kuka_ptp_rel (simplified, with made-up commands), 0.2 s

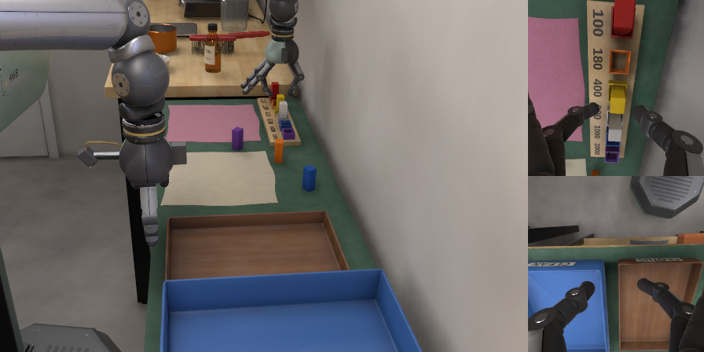R joints 136 55 -129 121 -78 21 45, 451 -309 160, 0 0 -100, -26 97 0, 52, tips 0 -35 145, 23 103 129, 0 34 147, -23 103 129. L joints 112 45 -131 63 -74 25 -63, 613 481 86, 1 0 -100, 98 19 1, 40, tips 0 30 145, 23 -100 131, 0 -28 147, -23 -100 131. Torso joints 712. Base. Camera 667 -1041 664, -5 87 -49, 100 8 3

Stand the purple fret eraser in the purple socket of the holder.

R: PTP_REL {A1 -0.01, A2 -0.05, A3 0.02, A4 -0.03, A5 0.00, A6 0.03, A7 0.01}
R: GRIP(51.8)
L: PTP_REL {A1 3.23, A2 1.57, A3 1.28, A4 6.81, A5 -1.84, A6 -1.75, A7 -0.05}
L: GRIP(41.1)
L: SET_index({index_x 0.0, index_y -0.9, index_z -1.4})
L: SET_ring({ring_x 0.0, ring_y -0.9, ring_z -1.4})
